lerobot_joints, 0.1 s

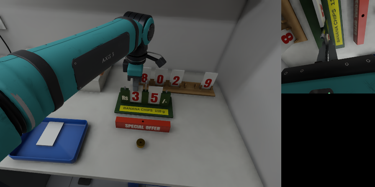R joints 11 -11 106 0 85 -111, 537 -91 103, 0 0 -100, -99 -17 0, 5. Camera 102 -206 497, 71 15 -69, 25 -97 4
{"j1.pos": 10.9, "j2.pos": -10.9, "j3.pos": 106.0, "j4.pos": 0.1, "j5.pos": 84.6, "j6.pos": -110.5, "grip.pos": 4}

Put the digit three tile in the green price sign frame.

{"j1.pos": 10.8, "j2.pos": -10.9, "j3.pos": 106.0, "j4.pos": 0.1, "j5.pos": 84.6, "j6.pos": -110.5, "grip.pos": 23}
